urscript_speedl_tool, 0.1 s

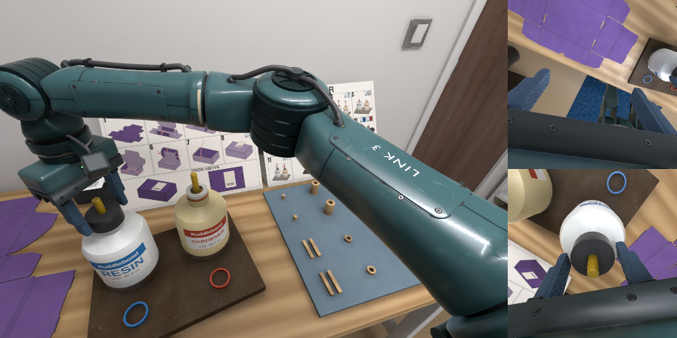R -259 293 271, 0 100 0, -36 0 -93, 63. L -542 65 132, 0 100 0, 88 0 47, 110. Base. Head -19 36. Camera 488, 0 59 80, 100 0 0

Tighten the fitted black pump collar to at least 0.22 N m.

speedl(in_tool([0.000, 0.000, 0.000, 0.00, 0.00, 0.00]), a=5) # right
rq_move(110) # right
speedl(in_tool([0.000, 0.000, 0.000, 0.00, 0.00, 0.00]), a=5) # left
rq_move(0) # left
set_base([0.000, 0.000, 0.00])
set_head([0.00, 0.00])
